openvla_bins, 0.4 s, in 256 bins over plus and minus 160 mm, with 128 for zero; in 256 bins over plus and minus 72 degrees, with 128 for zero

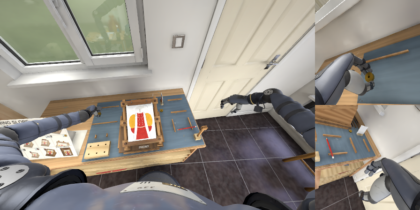R 469 27 703, 0 61 79, -74 -53 41, 49, tips 15 15 124, 23 79 126, 6 79 125, -10 40 67, -21 39 60. L -470 69 842, 7 46 89, 45 78 -44, 21, tips 15 -27 124, 24 -63 126, 6 -63 126, -10 -42 57, -22 -41 52. Base. Head 6 52. Camera 1559, 0 -61 -79

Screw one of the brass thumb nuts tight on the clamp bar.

128 128 128 128 128 128 131 128 128 128 128 128 128 128 128 128 128 128 128 128 128 128 171 106 107 153 143 128 14 128 124 127 128 129 127 128 129 128 128 128 128 128 128 128 128 128 128 128 128
